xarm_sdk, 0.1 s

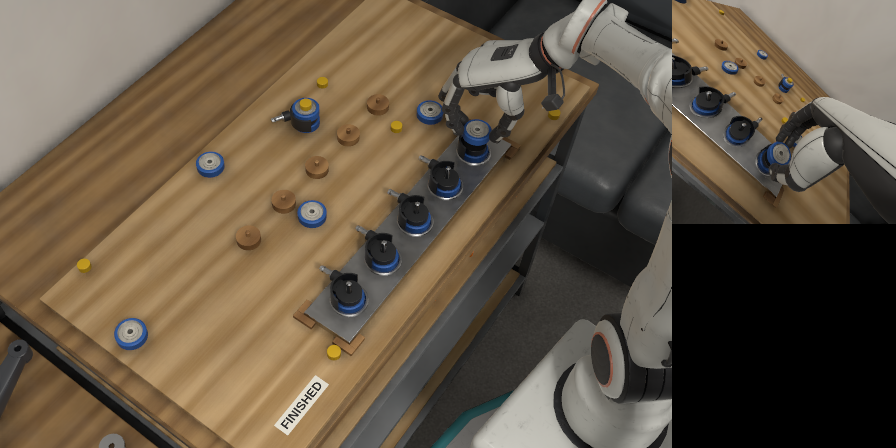R 508 -224 95, 0 0 -100, 95 31 0, 42, tips 21 35 176, 34 97 178, 9 98 178, -14 61 80, -31 59 72. Base. Camera 5 650 1190, 40 -41 -82, -72 -69 -1
arm.set_servo_cartesian([508.2, -224.0, 95.4, 179.8, 0.2, 107.9])
arm.set_gripper_position(259)
arm.move_thumb(21.4, 34.6, 176.4)
arm.move_index(33.6, 96.9, 177.8)
arm.move_middle(9.2, 98.1, 177.8)
arm.move_ring(-14.2, 61.3, 79.8)
arm.move_little(-31.0, 59.3, 72.5)
base.move(0.0, 0.0, 0.0)

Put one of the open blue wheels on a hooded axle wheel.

arm.set_servo_cartesian([508.0, -223.5, 91.9, 179.7, 0.3, 107.8])
arm.set_gripper_position(167)
arm.move_thumb(22.2, 48.6, 173.5)
arm.move_index(32.7, 90.6, 176.5)
arm.move_middle(9.0, 90.8, 175.7)
arm.move_ring(-14.6, 60.9, 79.9)
arm.move_little(-30.1, 58.4, 72.9)
